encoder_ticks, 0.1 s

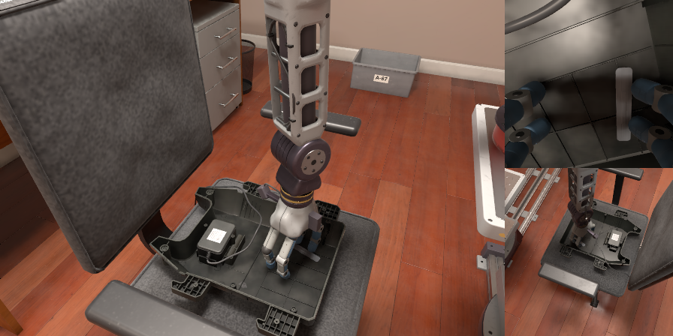R joints -23 61 124 -29 -6 160, 677 163 486, -2 4 -100, -31 -95 -3, 72, tips 18 -44 146, 18 44 146, -18 44 146, -18 -44 147. Torso joints 267. Base. Camera 552 634 1085, 33 -72 -61, -91 -41 -1
1791,2747,3458,1719,1982,3864,72,18,-44,146,18,44,146,-18,44,146,-18,-44,147,267,0,0,2048

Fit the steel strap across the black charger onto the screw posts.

1790,2747,3453,1631,1986,3967,71,18,-45,146,18,44,147,-18,43,146,-18,-44,147,267,0,0,2048
